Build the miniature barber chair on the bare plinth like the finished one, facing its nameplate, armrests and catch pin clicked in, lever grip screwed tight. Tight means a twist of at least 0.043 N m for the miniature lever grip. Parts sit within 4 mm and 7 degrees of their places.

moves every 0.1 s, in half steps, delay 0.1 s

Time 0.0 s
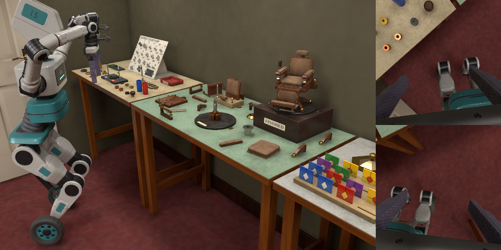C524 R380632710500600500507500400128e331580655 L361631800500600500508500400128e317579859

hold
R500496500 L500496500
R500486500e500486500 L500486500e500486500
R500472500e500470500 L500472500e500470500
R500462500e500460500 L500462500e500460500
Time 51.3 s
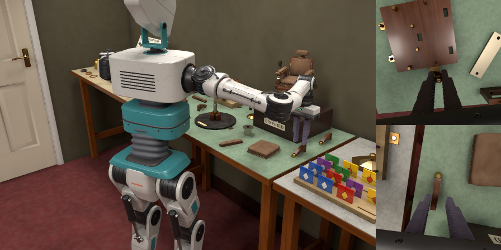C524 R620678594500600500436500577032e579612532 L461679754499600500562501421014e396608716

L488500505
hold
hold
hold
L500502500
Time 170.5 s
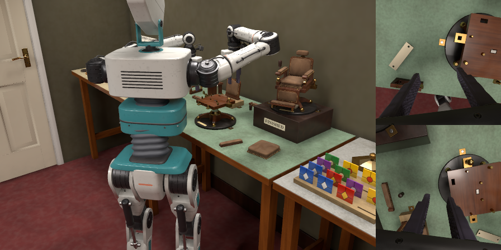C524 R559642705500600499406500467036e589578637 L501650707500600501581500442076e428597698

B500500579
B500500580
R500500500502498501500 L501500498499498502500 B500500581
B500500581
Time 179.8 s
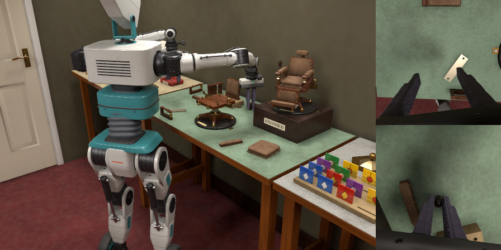C524 R589688728500600500402500479017e562599661 L479650750500600500573500432076e406597750

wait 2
R500484500
R499466502500496500500
R488438511500478500500
R474418520500458500500
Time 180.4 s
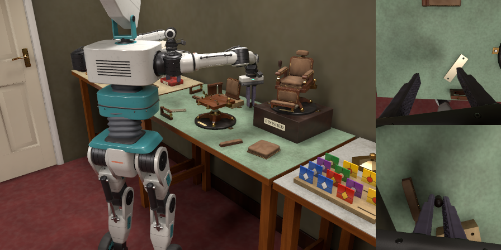C524 R589683729500600500403500476017e563598660 L479650750500600500573500432076e406597750

R462414531499440502500e492462512
R454420537499430502500e490466523
R452424540498426499500
R453428539498424499500
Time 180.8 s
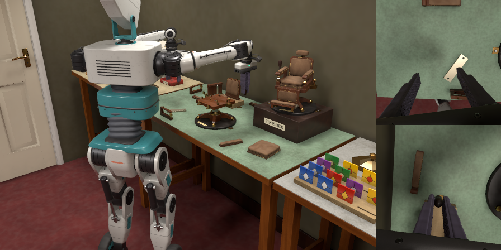C524 R580665736500600501424500435017e562591663 L479650750500600500573500432076e406597750

R453436539500424500500
R455444540499424502500
R455458540499424502500
R452472540500424500500
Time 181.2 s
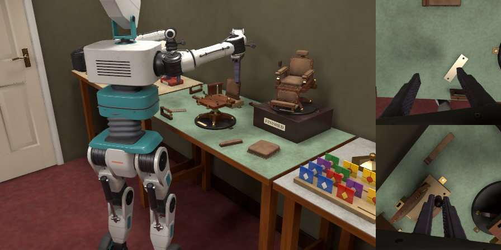C524 R570651745500600500473500404017e559586670 L479650750500600500573500432076e406597750

R452484540500424500500
R453488539500424500500e478488537
R453490539502424501500
R455490540503424500500
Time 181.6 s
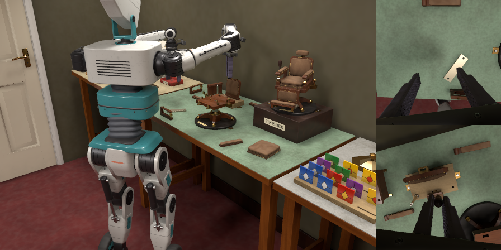C524 R560647754500600500530500405017e554584678 L479650750500600500573500432076e406597750

R453492541500424500500
R453496541500424500500
R453512539500424500500
R458530535501430498500
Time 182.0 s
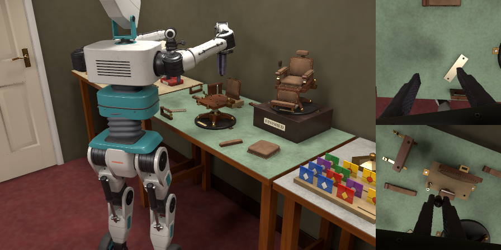C524 R549646763499600500577501437017e549584687 L479650750500600500573500432076e406597750

R476534521503458500500
R491524508502486501500
R500512500
hold
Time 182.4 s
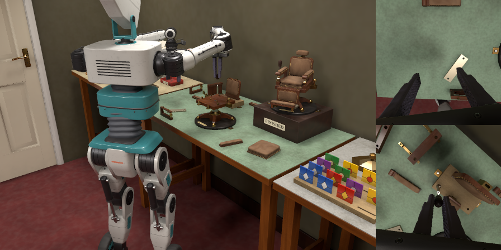C524 R545652767499600500591501459017e546587691 L479650750500600500573500432076e406597750

hold
hold
R500506497498500499500
R500512497
R500522500
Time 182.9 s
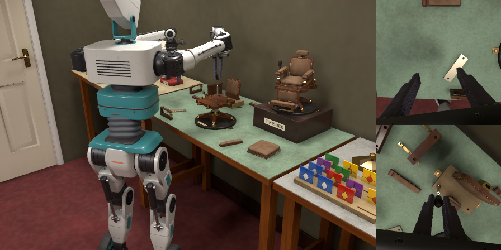C524 R545653766500600500591500459017e546587691 L479650750500600500573500432076e406597750

R500528500
R500526500
R500516500
R500508500
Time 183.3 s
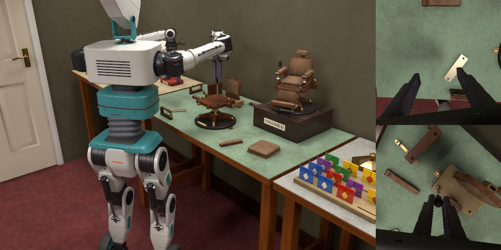C524 R545658766500600500591500459017e546589692 L479650750500600500573500432076e406597750

hold
hold
hold
R500502500
R500506500
